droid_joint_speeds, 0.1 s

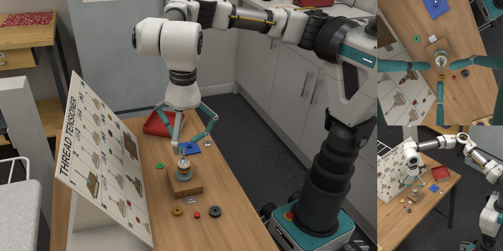R joints 108 25 -92 76 -81 95 120, 605 -37 121, 0 0 -100, -37 93 0, 42, tips 0 -27 167, 24 14 167, -24 14 167. Torso joints 271. Camera 867 518 640, -36 -73 -58, -90 44 1

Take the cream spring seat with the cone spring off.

[-0.17, 0.03, -0.07, 0.08, -0.12, -0.18, 0.03, 0.76, 0.000, 0.000, 0.000, 0.000, 0.000, 0.000, 0.000, 0.000, 0.000, 0.000]
